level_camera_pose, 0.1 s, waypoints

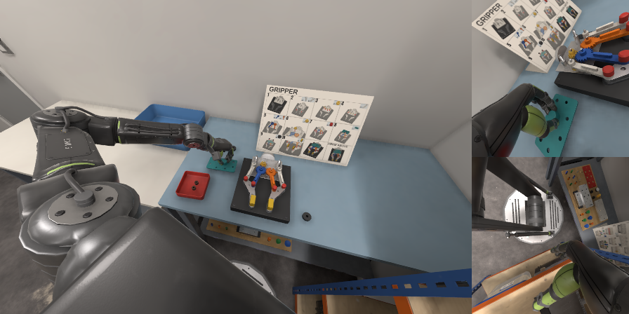R 202 669 -231, 18 76 -63, -23 65 72, 96, tips 15 -12 123, 21 106 124, 4 106 125, -13 107 122, -28 104 102. L -48 536 442, 1 100 0, -77 1 -64, 13, tips 16 -31 124, 24 -58 125, 6 -59 126, -10 -42 57, -22 -41 51. Base. Head 33 49. Camera 1425, 0 76 65, 100 0 0
R550667192518576437477565572096t500500500i500500500m500500500r500500500l500500500 L488634360501600500423501436013t500500500i500500500m500500500r500500500l500500500 B500500500 E500500

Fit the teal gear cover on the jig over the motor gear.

L488631360500600500424500435000t502479492i498509496m500512494r499499499l500499499 E496499
